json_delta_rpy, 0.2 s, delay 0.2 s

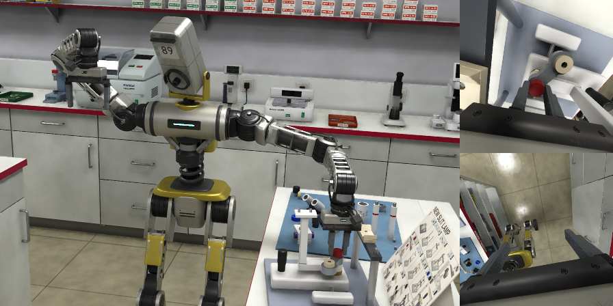R 300 -269 483, 0 0 -100, 0 -100 0, 110. L 435 543 129, -1 0 -100, 21 -98 0, 29. Base. Camera 1959 425 846, -95 -13 -28, -15 99 4

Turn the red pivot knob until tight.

{"left": {"rotation": {"roll": 0.1, "pitch": -0.2, "yaw": -23.1}, "grip": 0.18}}
